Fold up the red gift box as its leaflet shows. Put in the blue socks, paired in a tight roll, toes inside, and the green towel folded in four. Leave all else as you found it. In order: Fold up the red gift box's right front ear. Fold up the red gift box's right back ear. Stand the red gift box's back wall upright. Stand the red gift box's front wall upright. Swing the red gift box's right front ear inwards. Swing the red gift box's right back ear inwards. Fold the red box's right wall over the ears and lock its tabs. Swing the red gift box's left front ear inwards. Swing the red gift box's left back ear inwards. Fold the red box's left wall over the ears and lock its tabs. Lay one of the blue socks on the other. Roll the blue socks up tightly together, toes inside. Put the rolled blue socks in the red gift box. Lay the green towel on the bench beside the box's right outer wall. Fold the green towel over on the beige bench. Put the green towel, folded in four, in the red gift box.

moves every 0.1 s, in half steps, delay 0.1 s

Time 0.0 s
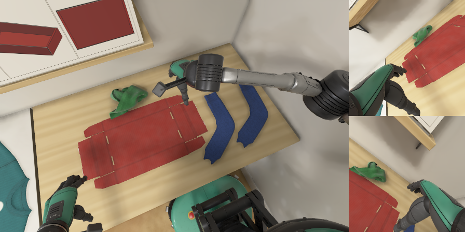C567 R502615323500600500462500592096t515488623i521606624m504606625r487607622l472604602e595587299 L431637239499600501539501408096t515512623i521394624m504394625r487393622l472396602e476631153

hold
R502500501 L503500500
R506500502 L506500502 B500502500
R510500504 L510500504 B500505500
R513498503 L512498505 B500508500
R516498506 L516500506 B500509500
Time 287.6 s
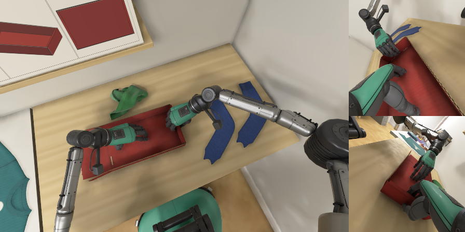C567 R501662305490599497407490466005t515539621i520559623m505560623r488559620l473564609e592594271 L454665288502600503408503461096t515510623i521394624m504394625r487393622l472397603e424630199

Rm500498499
Rr500497499 Lm501501502
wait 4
Lt498497500
hold
hold
Rt504527487i500485494m500494499r500496499l500497500
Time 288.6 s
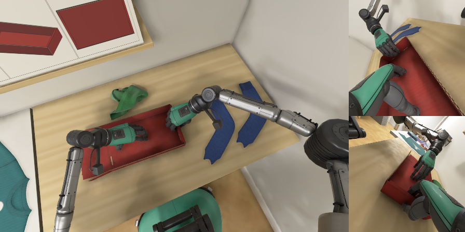C567 R501662305490599497407490466004t515539621i520558623m505559623r488559620l473564609e592594271 L454665288502600503408503461096t515510623i521394624m504393625r487393622l472397603e424630199

hold
Rm500495499
Rt504528487r500496499
hold
R494504500496500505500
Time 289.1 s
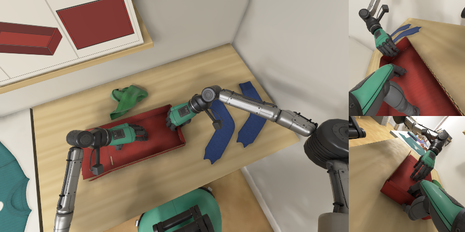C567 R501662305490599497407490466004t515539622i522557623m504558623r488558620l473561609e591594271 L454665288502600503408503461096t515510622i521394624m504393625r487393622l472397603e424630199

R496504502495500509500r501495498
R497504500495500512500 Lm500501502
R497504500494500513500
R497506500494500513500e504506495
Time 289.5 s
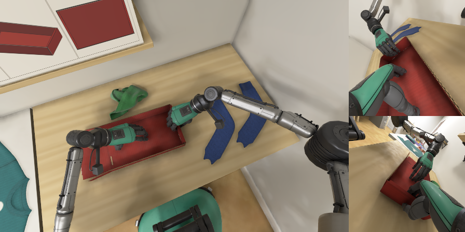C567 R501662305484599495407484466003t515539622i522558624m504558624r488558621l473561609e592595271 L454665288502600503408503461096t515510622i521394624m504393625r487393622l472397603e424630199

R497504500494500513500
R496504502
Ri498484493l500497499
R494504500
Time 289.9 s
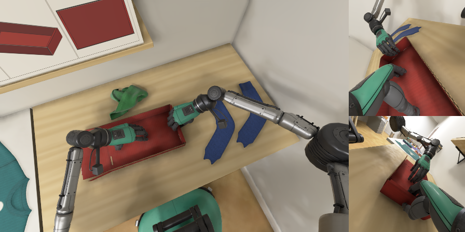C567 R501662305478597493409477467003t515540622i522558624m504559624r488559621l473562609e593596270 L454665288502600503408503461096t515510622i521394624m504393625r487393622l472397603e424630199

hold
Lt499498501
Lm501502502
hold
hold
Rt504526487r500494497l502498500
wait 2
Lm500501501
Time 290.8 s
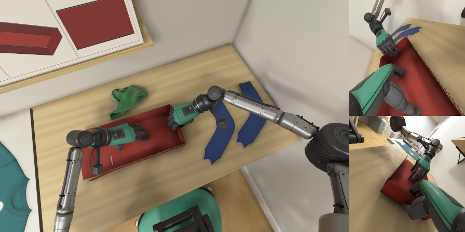C567 R501662305478597493409477466003t514540622i519558624m504559624r487559621l473561609e593596270 L454665288502600503408503461096t515510623i521394624m504394625r487393622l472397603e424630199

hold
Lt499497500
hold
Lt499497501
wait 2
Lm501501502
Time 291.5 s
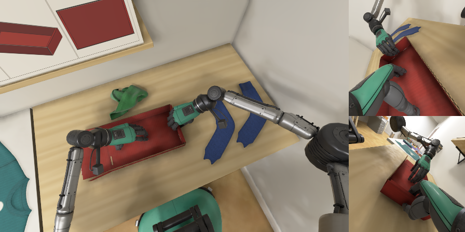C567 R501662305478597493409477466003t514540622i519558624m504559624r487559621l473561609e593596270 L454665288501600503408502461096t515510623i521394624m504394625r487393622l472397603e424629199

hold
Lt499498500
hold
Rt504526488l500497499
Lt499497500
hold
Lt499497501m501501503
hold
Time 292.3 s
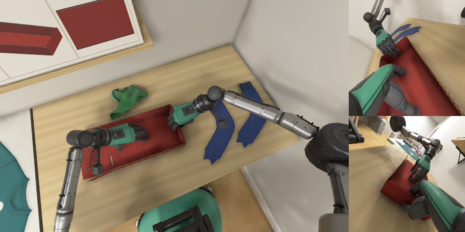C567 R501662305478597493409477466004t514539622i519558624m504559624r487559621l472561609e593596270 L454665288501600503408502461096t515510623i521394624m504393625r487393622l472397603e424629199

hold
Lm500501502
hold
Lm500501501
Lt499498500
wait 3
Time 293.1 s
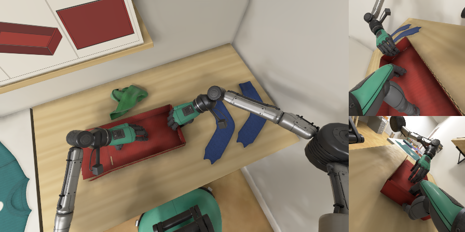C567 R501662305478597493409477466004t514539622i520558624m504559624r487559621l473561609e593596270 L454665288502600503408503461096t515510623i521394624m504393625r487393622l472397603e424630199

Rt504525488i501484492l502498499
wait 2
R494506500500500497500
R494506500502500491500
R492508501505500486500
R492512501507502480500 Lm500501501
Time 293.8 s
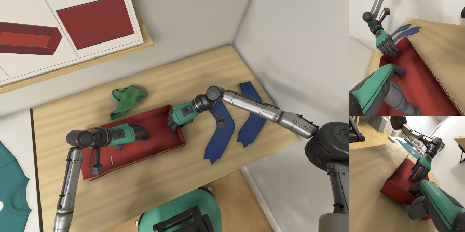C567 R501662305482598494408481466003t515540622i521558623m504558624r487558621l473561609e593596270 L454665288502600503408503461096t515510623i521394624m504393625r487393622l472397603e424629199

R492514501507502477500
R492516501507500477500
R493518502505500476500 Lm501501501
R493520502505500476500i499485493l499501500
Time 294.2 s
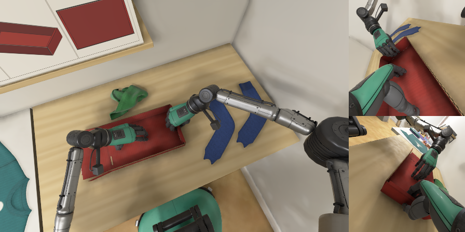C567 R501662305497600500406497466003t515539622i521557623m504558623r487558620l474559608e590593272 L454665288501600503408502461096t515510623i521394624m503393625r487393622l472397603e424629199

R494520500506500478500
R496522502505500486500t505530484i500488495m500496498r500499500 Lm502501502
R497522503502500491500
hold
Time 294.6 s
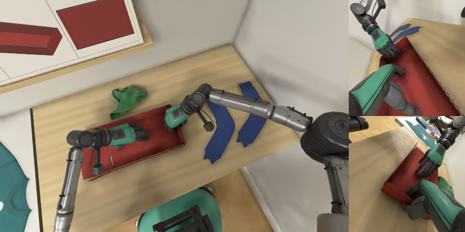C567 R501663304509600504407509466003t515538622i520557623m504557623r487557620l473560608e587590274 L454665288501600503408502461096t515510623i521394624m503393625r487393622l472397603e424629199

Lt500498500m502502502
hold
hold
Lt501498501m502502503
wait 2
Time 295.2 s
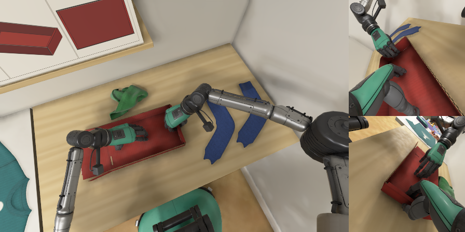C567 R501663304509599505407510466003t515539622i521557623m504558623r487557620l472560608e586590275 L454665288501600503408502461096t515510622i521394624m504393625r487393622l472397603e424629199

hold
hold
hold
hold
Lm502501501
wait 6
Lt501498500
Lm501502501
hold
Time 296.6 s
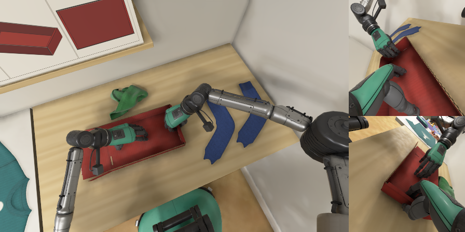C567 R501663304509599505407510466003t515539622i521557623m504558623r487557620l472560608e586590275 L454665288501600503408503461096t515510623i521394624m504393625r487393622l472397603e424629199

Lt501497501
hold
Lm502502502
hold
Lt502497501
hold
Lm502502503
hold
